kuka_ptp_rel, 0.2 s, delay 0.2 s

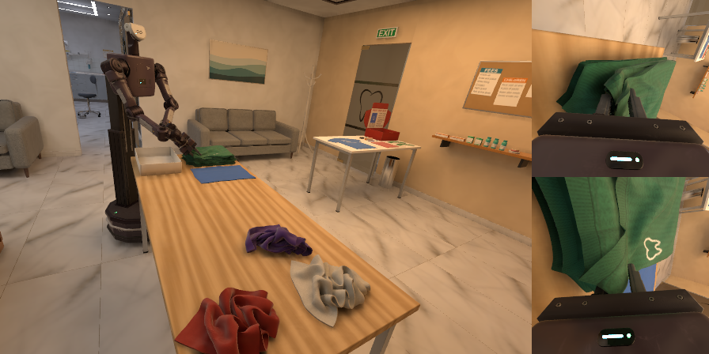R joints 22 -5 23 57 -43 -47 -118, 638 -147 867, 50 50 -71, 50 50 71, 26. L joints 35 -10 -88 48 51 -87 163, 510 -16 868, 51 49 -71, 50 50 71, 26. Torso joints 876. Base. Camera 1466 -1691 1423, -20 91 -36, 96 25 11

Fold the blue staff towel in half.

R: PTP_REL {A1 -1.33, A2 -0.20, A3 0.88, A4 2.94, A5 -2.14, A6 -1.31, A7 1.49}
L: PTP_REL {A1 0.55, A2 -0.13, A3 -1.72, A4 1.13, A5 1.31, A6 -2.04, A7 -0.29}
